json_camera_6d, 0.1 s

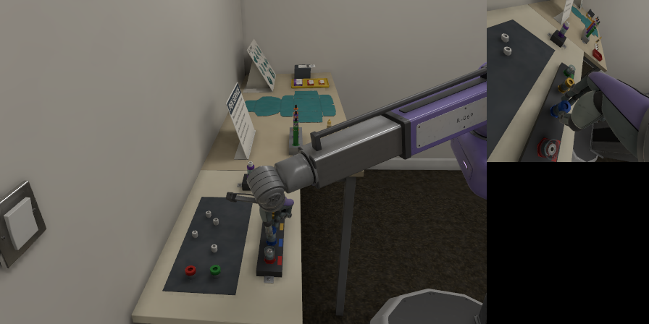R 74 177 975, 4 89 45, 28 -45 85, 19, tips 14 30 122, 24 64 123, 6 64 122, -8 28 65, -17 31 57. Base. Camera 671, -6 -89 -46
{"arm": {"position": [0.074, 0.177, 0.975], "rotation": [-0.958, -0.090, 0.272, 0.283, -0.445, 0.849], "gripper": 0.019, "thumb": [0.014, 0.030, 0.122], "index": [0.024, 0.064, 0.123], "middle": [0.006, 0.064, 0.122], "ring": [-0.008, 0.028, 0.065], "little": [-0.017, 0.031, 0.057]}, "base": [0.000, 0.000, 0.000]}

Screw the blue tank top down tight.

{"arm": {"position": [0.073, 0.177, 0.976], "rotation": [-0.748, -0.262, 0.610, 0.660, -0.380, 0.648], "gripper": 0.004, "thumb": [0.018, 0.046, 0.116], "index": [0.022, 0.056, 0.121], "middle": [0.006, 0.057, 0.120], "ring": [-0.008, 0.028, 0.064], "little": [-0.016, 0.031, 0.057]}, "base": [0.000, 0.000, 0.000]}
